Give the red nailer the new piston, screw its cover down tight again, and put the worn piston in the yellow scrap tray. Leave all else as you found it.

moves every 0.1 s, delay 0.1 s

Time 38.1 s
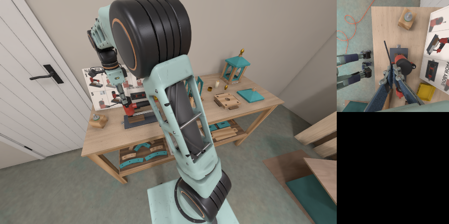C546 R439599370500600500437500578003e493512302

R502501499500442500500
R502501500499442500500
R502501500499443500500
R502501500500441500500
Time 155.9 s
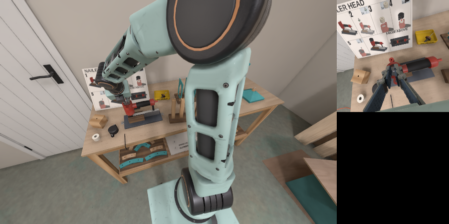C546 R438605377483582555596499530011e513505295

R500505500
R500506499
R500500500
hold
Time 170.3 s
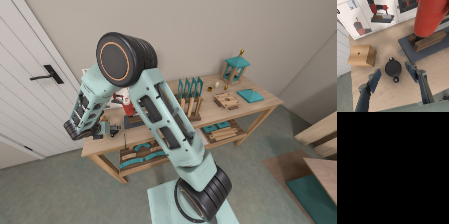C546 R411643354492582557599500513082e478525312

R500506501
hold
R500500500
hold
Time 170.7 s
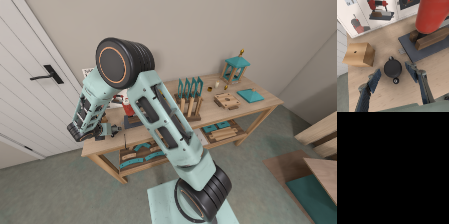C546 R411647355492582557599501513082e477527313

hold
R500500500499500500463
hold
hold
hold
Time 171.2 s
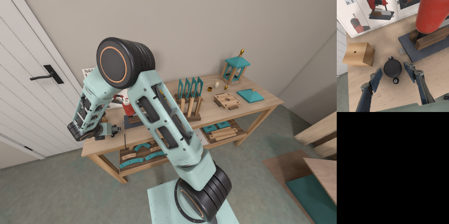C546 R411647355492582557599501513069e477527313

hold
hold
hold
hold
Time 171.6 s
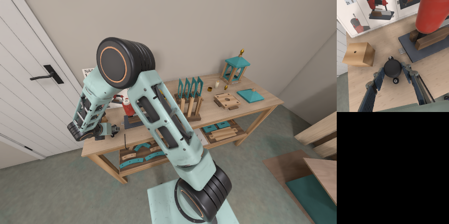C546 R411647355492582557599501513057e477527313

R500485500
R500468500
R501452500500498500500
R501443501500496500500
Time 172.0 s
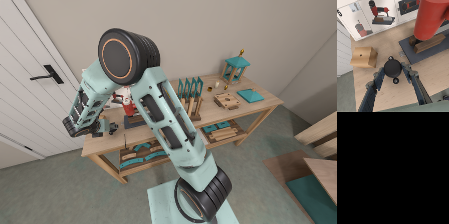C546 R411638355492582556599501513057e480523311

R503438502500496500500
R506438504500496500500
R513442509500496499500
R522446513501496499500
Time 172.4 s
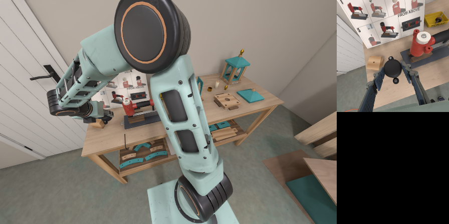C546 R413611356488582555598501520057e494512303

R535461519501496500500
R546479525500495500500
R551495529500495500500
R546505526500497499500
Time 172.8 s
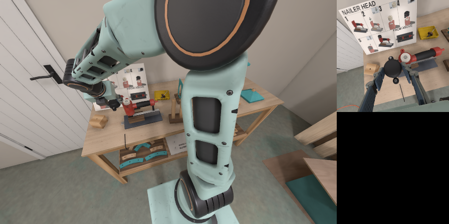C546 R429597366484582554596501527057e510504291

R529506515501499499500
hold
R500500500
hold
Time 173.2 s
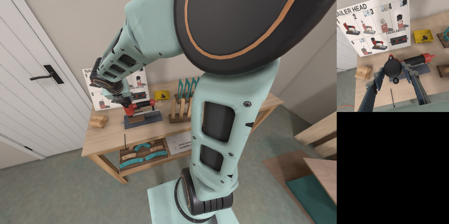C546 R440599371483582555596500529057e515502285

hold
hold
R497499507500499500500
R494500515
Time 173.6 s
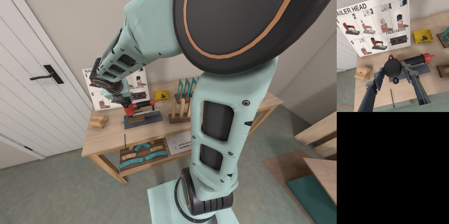C546 R440599372483582555596500529057e514502286

R495502514500499500500
R497503508
R499502503
hold
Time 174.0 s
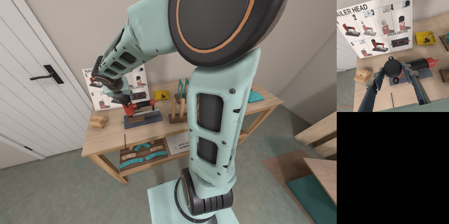C546 R438600377483582555595500530057e513504291

hold
hold
R500500500
R500502500
R500504500
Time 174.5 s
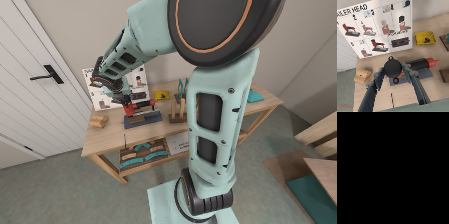C546 R438600377483582555595500530057e513504292

R500504500
R500503499
hold
R501500500
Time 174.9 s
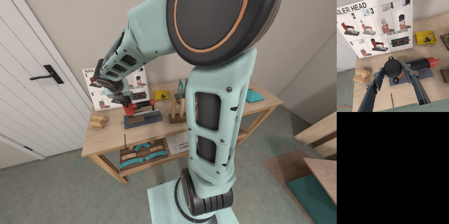C546 R438602377483582555595500530057e513504292

R503500502
R503500502
hold
hold
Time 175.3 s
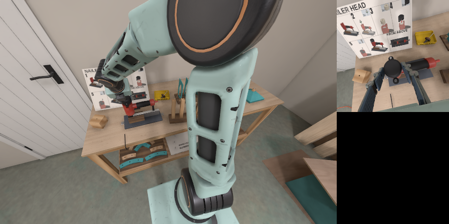C546 R438602377483582555595500530057e513504292

hold
hold
R501500500
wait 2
R500501500
R500503500
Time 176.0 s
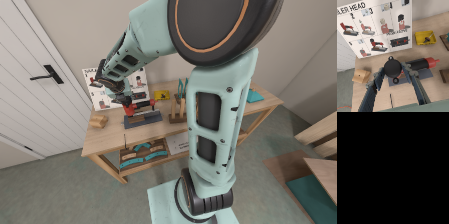C546 R439602377483582555595500530057e513504292

R500504500
R500504500
R500503499
R500503499
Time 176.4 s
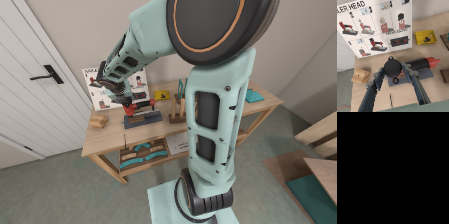C546 R439604377483582555595500530057e513504293

R500502500
R500502500
R500503500
R500500500
hold
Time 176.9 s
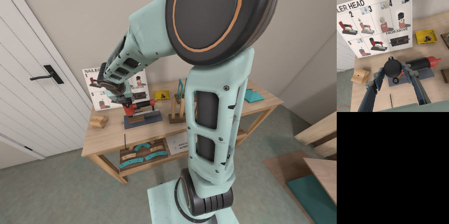C546 R438604377482582555595500530057e512504294

hold
hold
hold
hold
R500500500499500500521
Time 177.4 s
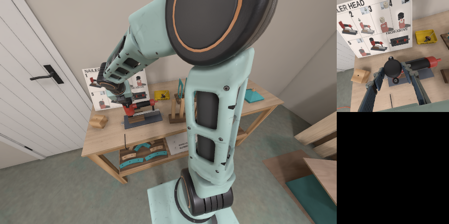C546 R439604377483582555595500530057e513504293

hold
R500500500500500500500
hold
hold
